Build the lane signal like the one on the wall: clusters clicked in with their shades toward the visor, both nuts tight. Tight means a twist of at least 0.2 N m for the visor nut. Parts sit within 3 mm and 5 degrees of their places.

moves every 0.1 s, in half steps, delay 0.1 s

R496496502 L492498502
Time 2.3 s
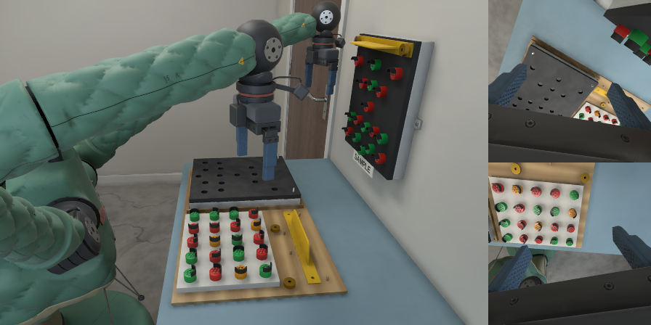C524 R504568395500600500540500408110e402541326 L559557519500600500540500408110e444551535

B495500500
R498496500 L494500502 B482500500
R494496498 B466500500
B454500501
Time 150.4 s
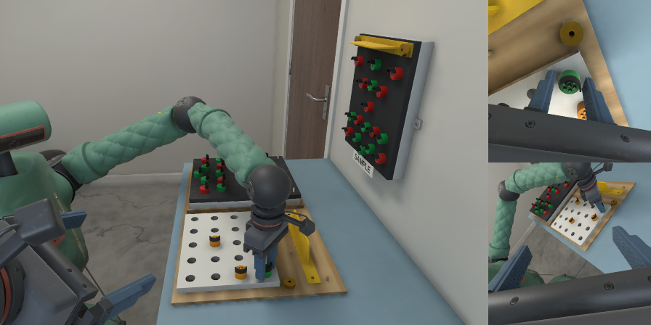C524 R461563327534540585579537451110e344617261 L512632393501600500444500417031e455573508

L498490502
L498456502
L498420506500498500500
L498404522500492500500e482468492
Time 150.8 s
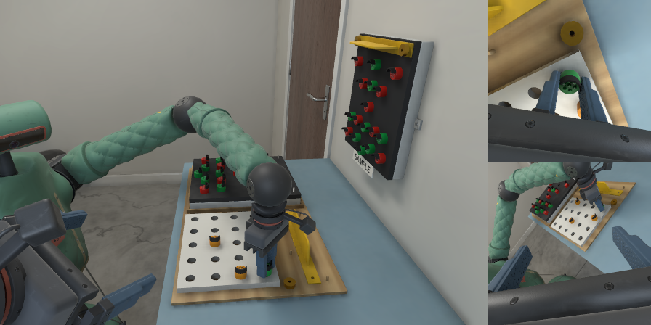C524 R461563327534540585578537451110e344617261 L512630393500600500444500417026e455572507

L500412544500484500500
L504438572500478500500
L506462592500478500500
L508482606500478500500e492488574
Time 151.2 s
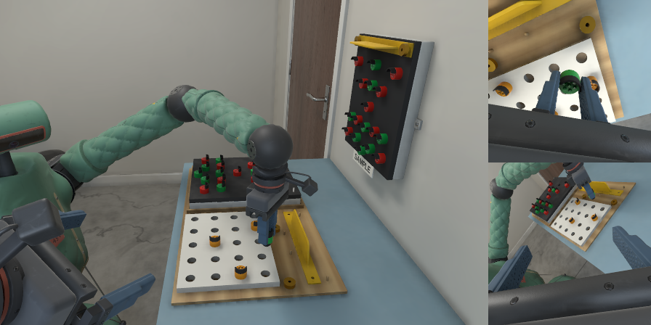C524 R461563327534540585579537451110e345617261 L512613401500600500452500412026e451565513

L508490606500478500500e490490574
L506494606500478500500e490496574
L508496608500478500500e490502574
L508498606500478500500e488502570
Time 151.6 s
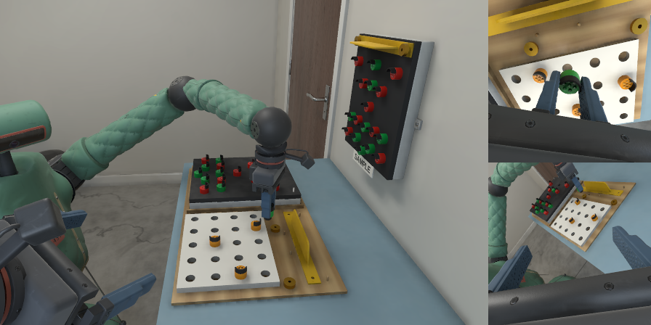C524 R461563327534540585579537451110e344617261 L514611423501600500467500406026e448561532

L508498606500478500500e486502570
L506496606500478500500e484504568
L506496606500478500500e482504564
L506496606500478500500e480506564
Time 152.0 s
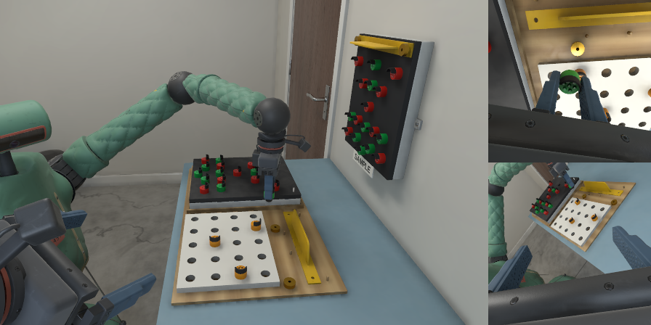C524 R461563327534540585579537451110e344617261 L517611445501600500482500402026e443560549

L508498606500478500500e480506562
L508498608500478500500e480508560
L508496606500478500500e480508556
L506496606500478500500e480510554
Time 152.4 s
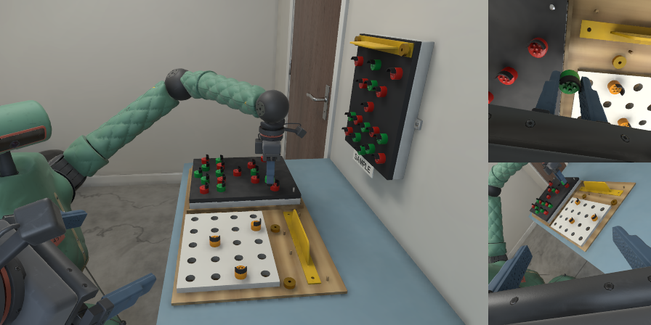C524 R461563327534540585579537451110e344617261 L519611467501600499498499400026e437561565

L506496606500478500500e478510554
L506498606500478500500e478512550
L508500608502478500500e478514548
L508506598500480500500e482516542
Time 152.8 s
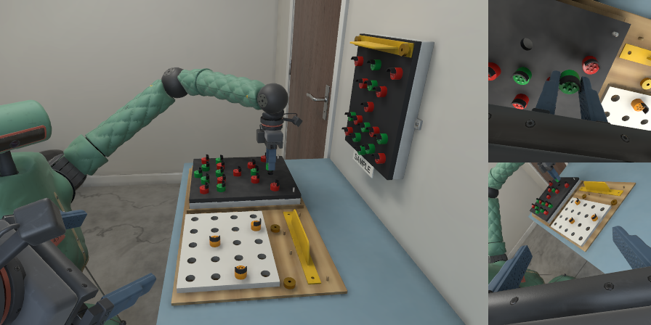C524 R461563327534540585579537451110e344617261 L521611489501600499514499401026e430562579

L506512578500482500500e486514534
L502508548500488500500
L498500518
hold
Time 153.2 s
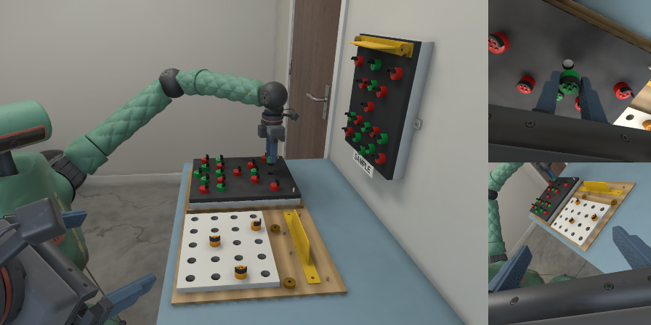C524 R461563328534540585578537451110e344617261 L522613505500600499527499404026e426564588

hold
L500528502
L500554502
L500554502
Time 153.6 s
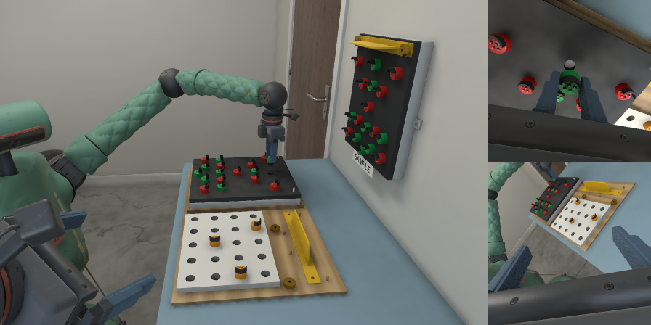C524 R461563327534540585579537451110e344617261 L522615505501600500527500404026e426565588

L500532502e512512496
L498524500
L498530500
L498526502
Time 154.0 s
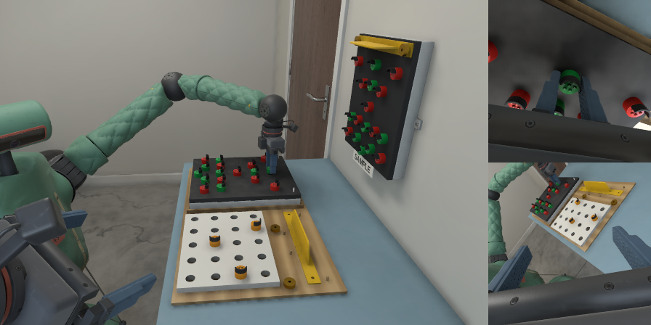C524 R461563327534540585579537451110e344617261 L522624505500600500527500404026e427568589

L498528502
L498530502
hold
hold
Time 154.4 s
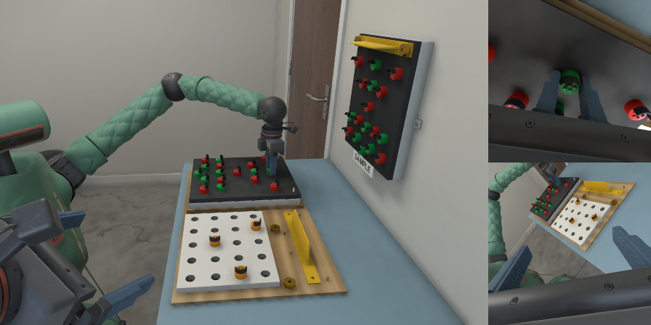C524 R461563327534540585579537451110e344617261 L522625505501600500527500404026e428569589

L498516502
L498502502
L498496502
L498494502
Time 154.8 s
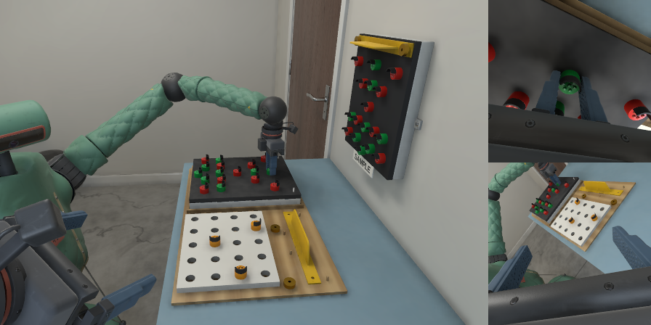C524 R461563327534540585578537451110e345617261 L522625505501600500527500404026e428569589

L498492502
hold
hold
L498494502498500500511
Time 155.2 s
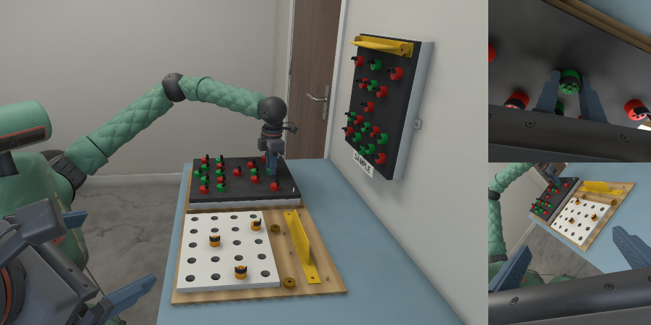C524 R461563327534540585579537451110e344617261 L522625505500600500527500404026e427569590

hold
hold
hold
hold
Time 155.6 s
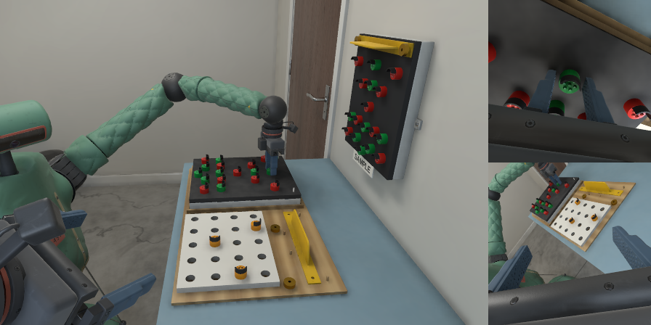C524 R461563327534540585579537451110e344617261 L522624505501600500527500404037e427569590

L498490500
L498456500e502482482
L498424498500498500500e500470472
L500432480500486500500e508470462
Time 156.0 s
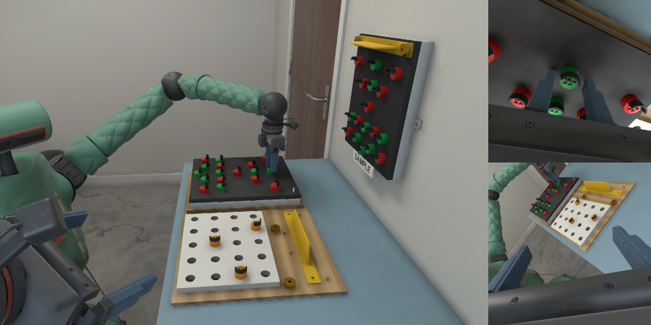C524 R461563327534540585578537451110e344617261 L523619505500600499527499404037e427567589

L506468460500470500500
L510492450500462500500
L510496448500460500500
L508494448500462500500
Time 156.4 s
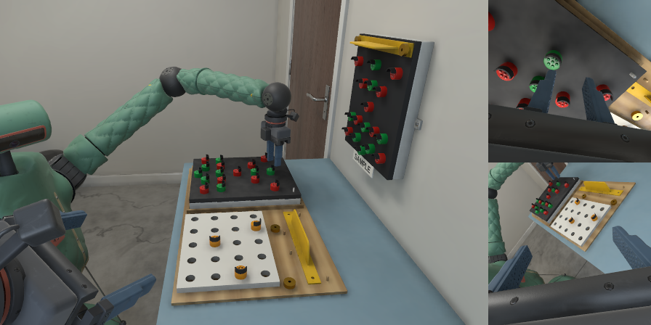C524 R461563327534540585578537451110e344617261 L524613497500600500546500411037e428562582

L508494446500462500500e524484442
L510496446500462498500e522484440
L510498446500462498500e522486442
L508500448500462500500e524490442
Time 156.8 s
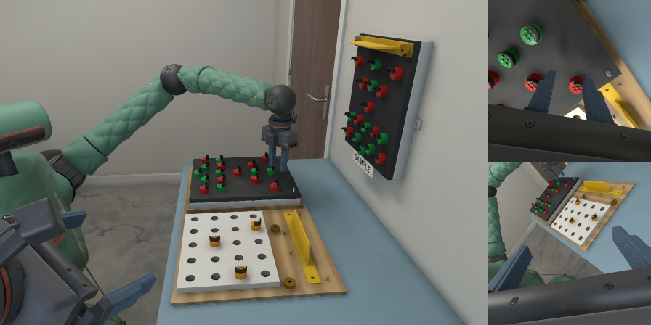C524 R461563327534540585579537451110e344617261 L526612485500600500569500427037e431558572

L508496450498462500500e522490442
L508498448498462500500
L510496448500462498500
L510496448500462500500
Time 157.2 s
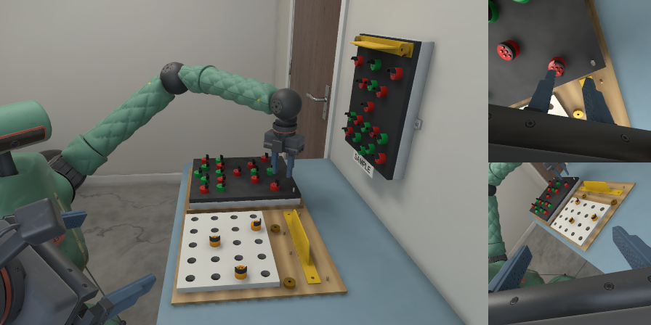C524 R461563327534540585579537451110e344617261 L529612474500600500586500449037e434555561

L508496448500462500500
L510498448500462500500e518494436
L508498448500462498500e518494434
L508500448500462498500e518498434
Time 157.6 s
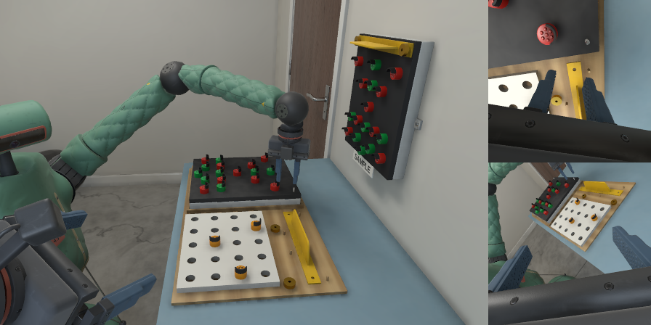C524 R461563327534540585578537451110e344617261 L531612463500600500597500475037e437552550

L508504450498462500500e518502436
L510512454498462500500
L506518460500464500500
L504512478500478498500
